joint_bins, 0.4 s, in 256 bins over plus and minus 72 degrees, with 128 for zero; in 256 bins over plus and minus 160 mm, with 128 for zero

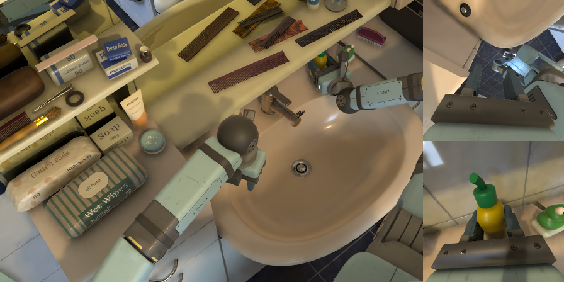R joints 3 94 -50 94 -43 -51 -30, 484 -805 55, 84 -53 -8, -53 -85 0, 40. L joints 102 -16 -80 80 -80 98 -162, 402 -243 324, 0 0 -100, -98 -18 0, 44. Torso joints 272. Camera 112 154 1322, 34 -38 -86, -83 -55 -8

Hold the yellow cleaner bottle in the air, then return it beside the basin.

128 133 127 132 129 127 130 97 128 128 128 128 128 128 128 119 128
